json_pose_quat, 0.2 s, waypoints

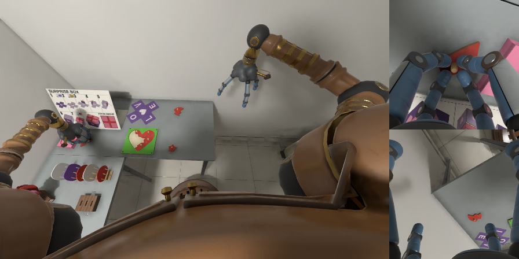R 611 -370 1130, 0 0 -100, 0 100 0, 195, tips 0 -110 179, 109 0 179, 0 109 179, -109 0 179. L 641 688 827, 0 0 -100, -72 69 0, 20, tips 0 20 179, 21 0 179, 0 -20 179, -21 0 179. Base. Camera 101 -12 1686, 47 -10 -88, -19 -98 0
{"right": {"position": [0.611, -0.370, 1.130], "rotation": [0.001, 0.000, -1.000, 0.000], "gripper": 0.195, "thumb": [0.000, -0.110, 0.179], "index": [0.109, 0.000, 0.179], "middle": [0.000, 0.109, 0.179], "ring": [-0.109, 0.000, 0.179]}, "left": {"position": [0.641, 0.688, 0.827], "rotation": [0.000, -0.393, 0.919, 0.001], "gripper": 0.020, "thumb": [0.000, 0.020, 0.179], "index": [0.021, 0.000, 0.179], "middle": [0.000, -0.020, 0.179], "ring": [-0.021, 0.000, 0.179]}, "base": [0.000, 0.000, 0.000]}

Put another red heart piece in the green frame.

{"left": {"gripper": 0.012, "thumb": [0.000, 0.015, 0.179], "index": [0.015, 0.000, 0.179], "middle": [0.000, -0.014, 0.179], "ring": [-0.015, 0.000, 0.179]}}
